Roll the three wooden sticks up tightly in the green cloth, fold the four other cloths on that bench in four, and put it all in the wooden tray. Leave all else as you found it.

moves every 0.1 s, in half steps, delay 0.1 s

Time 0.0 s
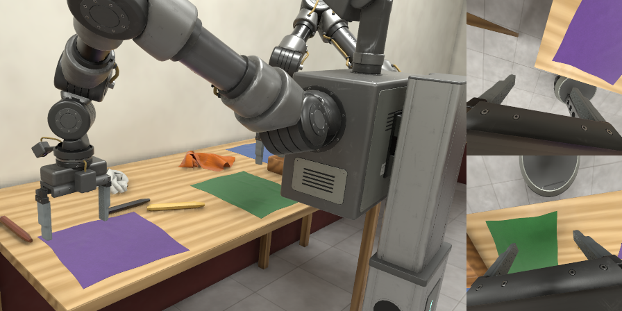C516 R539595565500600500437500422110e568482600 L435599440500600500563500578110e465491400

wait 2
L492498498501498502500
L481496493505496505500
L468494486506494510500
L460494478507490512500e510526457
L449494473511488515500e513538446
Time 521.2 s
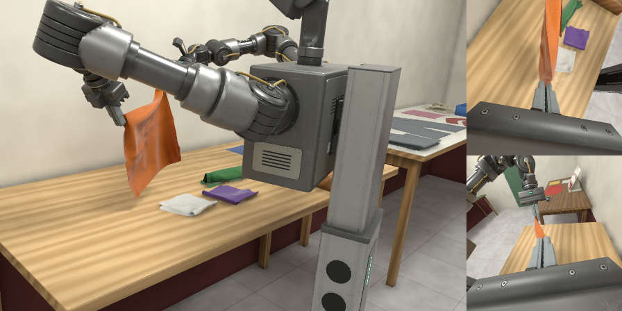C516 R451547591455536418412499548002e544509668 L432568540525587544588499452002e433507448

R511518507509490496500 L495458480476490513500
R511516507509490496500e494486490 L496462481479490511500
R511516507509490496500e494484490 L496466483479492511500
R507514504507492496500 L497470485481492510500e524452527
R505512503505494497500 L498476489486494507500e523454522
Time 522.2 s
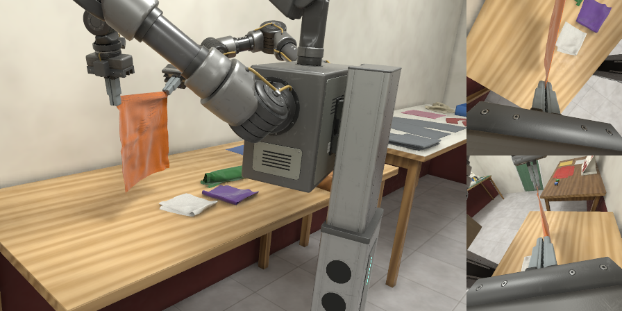C516 R454553593467547418407500537002e542506665 L430554533508598519593500463002e442486459

hold
hold
hold
hold
hold
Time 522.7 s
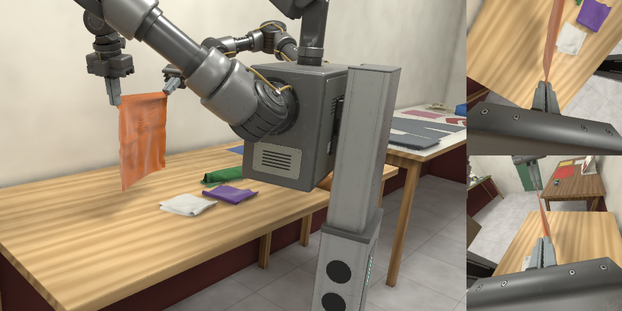C516 R454553593467547418407500537002e542506665 L430554533508598519593500463002e442486459

hold
hold
hold
hold
hold
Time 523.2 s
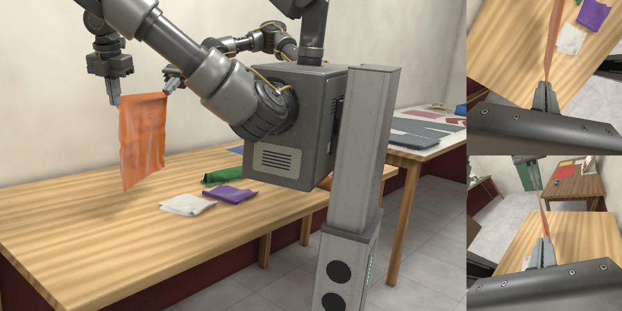C516 R454553593467547418407500537002e542506665 L430554533508598519593500463002e442486459

hold
hold
hold
hold
hold
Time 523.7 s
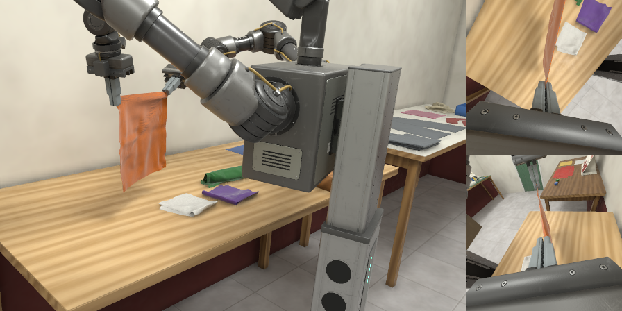C516 R454553593467547418407500537002e542506665 L430554533508598519593500463002e442486459

R502502500502498500500 L504502499500498500500
R504506501502494499500 L511504498500496500500
R507512504502490499500 L519508496500494500500
R509518504504486499500 L528512496500490500500
R513524505506484499500 L536516494500488500500
R513530505507480498500 L541518493500486500500
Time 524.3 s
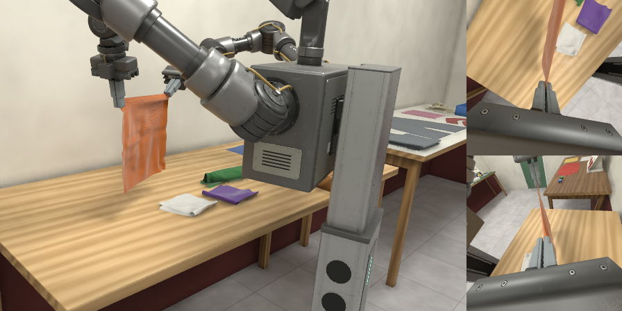C516 R455555594473549417405500531002e541506664 L434556532507598519595500467002e442487457

R511536507505480497500 L545518494500486500500
R506540508504482499500e476520496 L545520494500484500500
R499542506504488499500e476524496 L540522495500486500500
R490540506504492499500 L536526496500486500500
R480536505 L523534497500490498500
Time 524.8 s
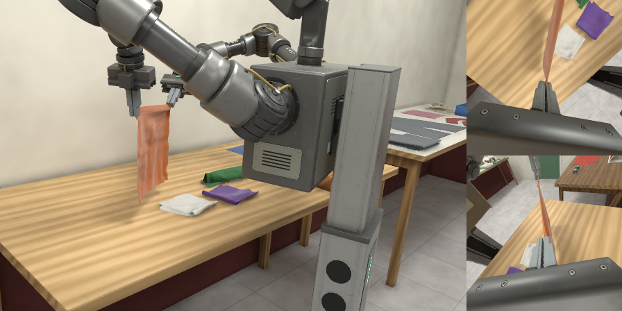C516 R457564595486552416401500516002e535509663 L444561531504598520598501480002e441489455

R474532506 L507540498500492498500e489516502
R468530505 L485542501
R466528506 L472540504
R466526506 L466534504
R468526506502500500500 L464530504
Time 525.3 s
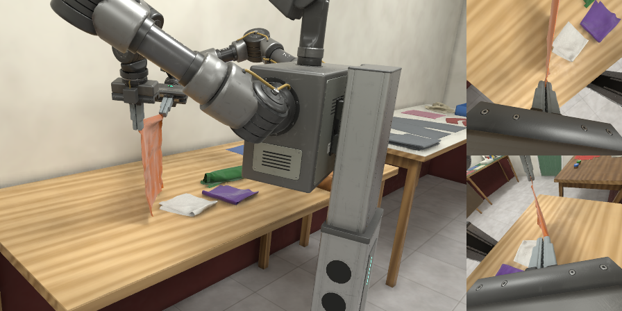C516 R451572596488553416401500514002e527514660 L445570531503598520599500485002e438493456

R468526506 L462528505
R468528506504500499500 L462530505
R466528506 L462532505
R466530504 L462530505
R468528505504502501500 L464530506
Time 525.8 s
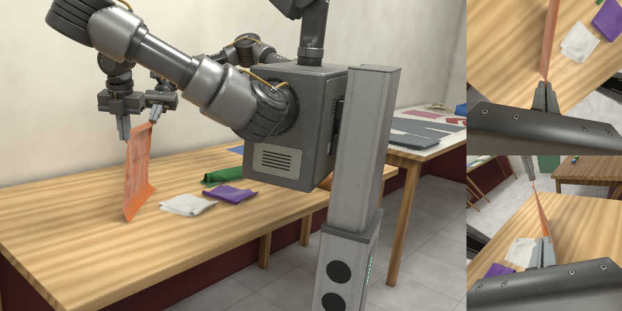C516 R442579598488555417401500514002e519519656 L435578533503598520599500485002e434499458

R468528506 L464530506
R468526506504500499500 L464530506
R468528506 L462530503e492514508
R466526504504500499500 L462530503
R466526506 L462530505
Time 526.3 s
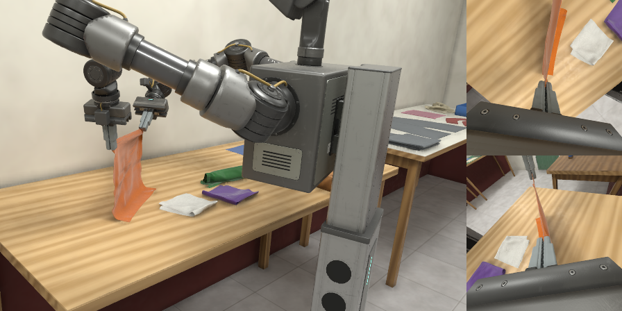C516 R434587599488557418401500514002e512525650 L426586534503598520599500485002e432505460

R466526506504500501500 L464530506
R466528506504500501500 L464528506
R466526506504500499500 L462528505
R468526506504502499500 L462528505
R468524505504502499500 L464528506
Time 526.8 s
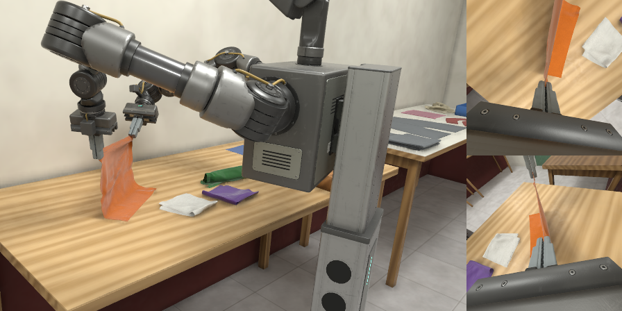C516 R425593600489559420401500514002e504533642 L416593536504598520599499485002e429509463

R472524504504500501500 L468524505
R476518504504500501500 L475520502
R483514504 L479516501
R487508503 L485510501
R493506502 L491504502
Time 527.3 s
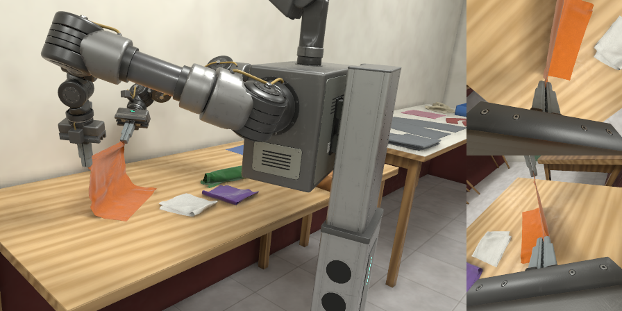C516 R418599601489561422401500514002e498540634 L409600537503598520599500485002e428514467

R498502501
R500502502 L500500500
hold
hold
hold
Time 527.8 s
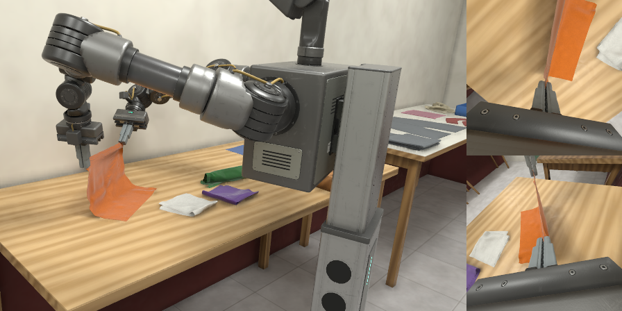C516 R417600601488561422401500515002e497542633 L408600537503598520599500485002e428514467

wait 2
R500502502502500500500 L500502500500500502500
R498508501504500501500 L496508499
R496516501505502503500 L494516501501500504500
R496524501507502506500 L492524500501500504500
R504528501508502508500 L500528500502502509500
R513530499512502511500 L509528498503502513500e498508489
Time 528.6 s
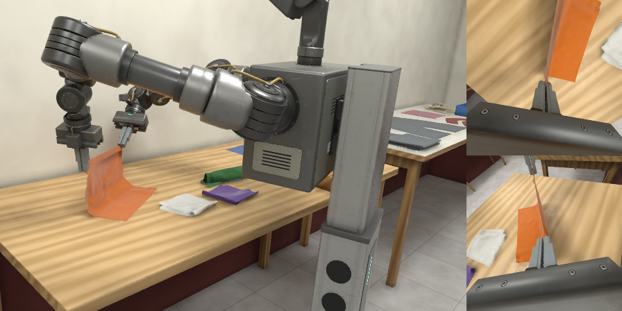C516 R416603602486563424401497516002e497542633 L406603537501598521599502485002e427516467

R523526499511502513500 L519524496502500517500
R530518497511500515500 L528518495503500515500
R534516496509500513500e529472540 L532516495503500513500
R534518496510502511500e530480538 L531518493502500511500
R532520495510502509500e530486536 L531520493502500511500
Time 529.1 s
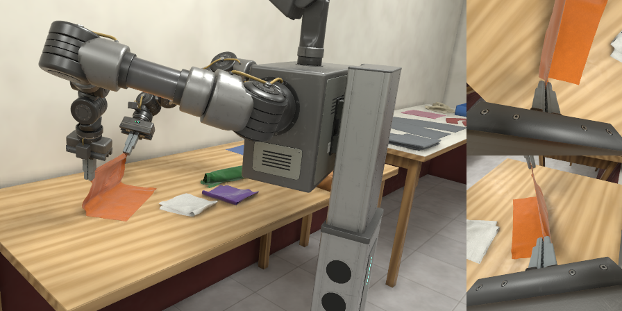C516 R422609601478568430402485516002e502536641 L411609536489597523598514485002e427518464

R532518497508500508500e527490531 L530520495502500511500
R532518495508500508500e522496526 L530520495502500509500
R530522495508500508500e522502526 L530522495502500509500
R528526496507502506500e521512524 L528524495502500509500
R526528496505502505500 L528524496501500506500
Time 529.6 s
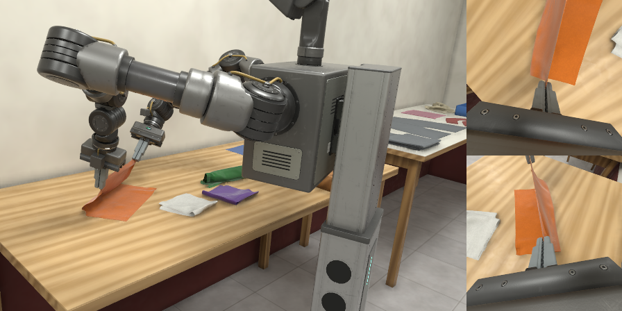C516 R430614599472571435404476515002e509534649 L419614535481595524596523485002e426520464

R523526497505502505500 L526526496501500506500
R523528497507500506500 L524528496501500506500
R523530497505500505500 L524530496501500506500
R524530496505500505500 L522528495501500506500
R523530497505502503500e517524516 L521528497501500506500e496512507
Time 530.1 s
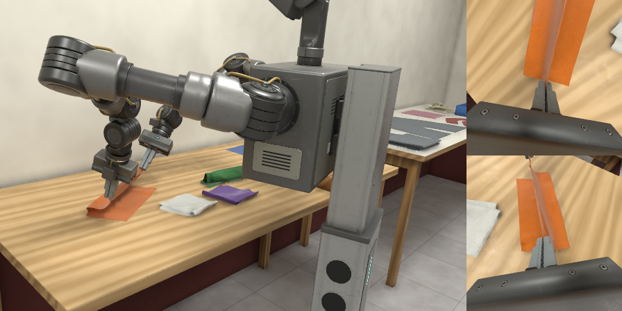C516 R436621599468572438405471515002e513537653 L425621534476594525595529485002e425525467

R521530499505502505500 L523530497501500504500
R521532499505502505500 L523530497501500506500
R521532497505502505500 L522530495501500506500
R519528496505502505500 L520528495501500506500
R517526496505500505500 L517526496501500506500
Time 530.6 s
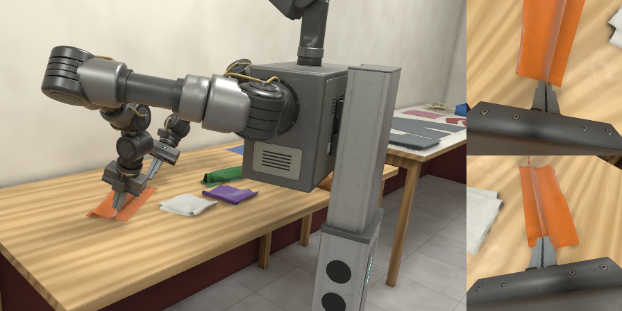C516 R441629598464573442407466515002e516542656 L431629533471592525593533485002e424531471

R513522497503500505500 L515522497501500504500
R511518498 L511516498501500504500
R508512500501500502500 L509512498
R504506499
R502502500 L502502500
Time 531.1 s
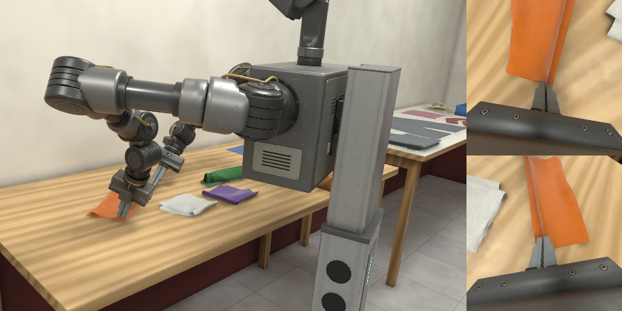C516 R444634597462573444408463514002e518546658 L434634533467591526592537485002e424535475

hold
L500500500
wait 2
L500500500501500502500
R502502499
R504502499501500504500 L504502499501500504500
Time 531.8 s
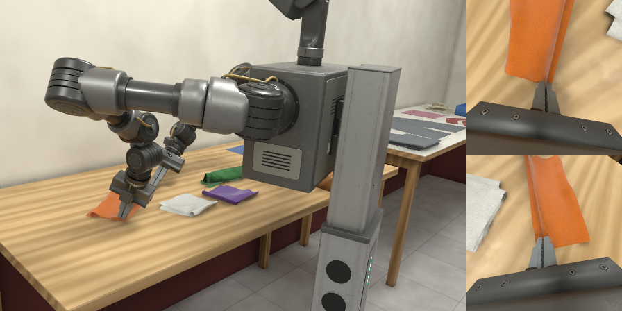C516 R444635597461573444408462514002e518546658 L434634533467591526591538486002e424536475

R508504500 L504502499501500504500
R508504500501502506500 L506502499501500506500
R509504498502500507500 L504502499501500506500
R507504498 L504502499501500506500
R506502499501500504500
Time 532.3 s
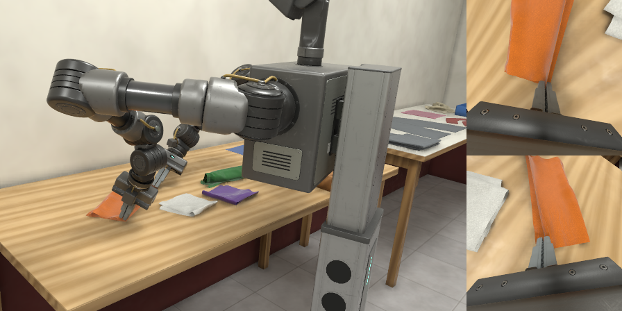C516 R446635597458572445410458514002e520547660 L435635533463589527590542486002e424537478

L502500499500500502500
R504502501500500502516 L502500499500500502516
hold
hold
hold
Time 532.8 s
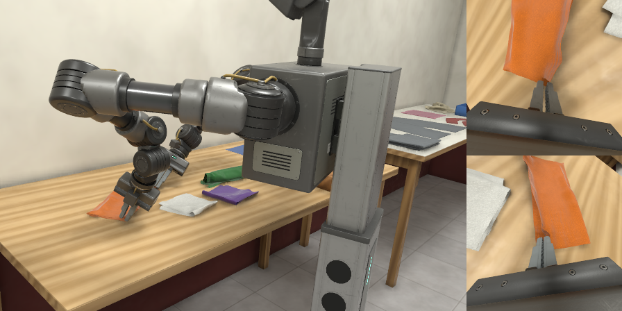C516 R447635597456570444412456514003e522548660 L436635532461588527589544486014e424537480

hold
hold
hold
L500498500
R509506498 L500496500
R509504498 L502494500
